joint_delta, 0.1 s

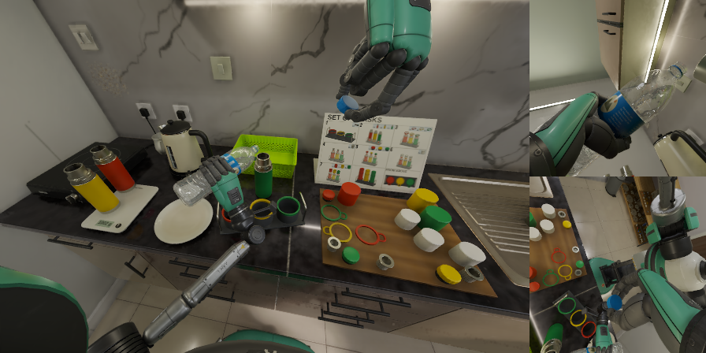R joints 125 28 -89 85 134 -116 -146, 388 -66 458, 27 33 -91, -79 -46 -40, 23, tips 16 28 124, 23 66 126, 6 66 125, -10 43 56, -22 42 51. L joints 5 11 -32 97 -116 -81 88, 476 232 216, 61 79 0, -5 4 -100, 40, tips 20 -20 123, 21 -79 125, 4 -70 128, -13 -73 121, -28 -78 109. Torso joints 348. Base. Head 10 40. Camera 100 14 552, 73 13 -67, 17 -99 -1

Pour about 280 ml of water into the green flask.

R500501500501500500500485t502520493i498488497m500492497r500500500l500500500 L483525498529510533485485t500457484i500518498m501522491r500503499l500502500 B500500500
